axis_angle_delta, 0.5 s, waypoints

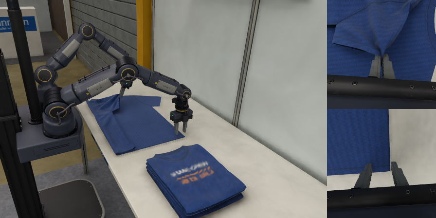R 631 -334 32, 0 0 -100, 100 0 0, 40. L 476 156 75, -33 8 -94, 20 98 1, 4. Base. Camera -25 -1305 733, 44 78 -44, 88 -48 3

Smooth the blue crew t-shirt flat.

right position: 0.0 0.0 0.0; rotation: -0.31 -0.90 -0.30 0.1
left position: 0.0 -0.4 1.6; rotation: 0.16 0.86 -0.49 6.1; gripper: 0.4
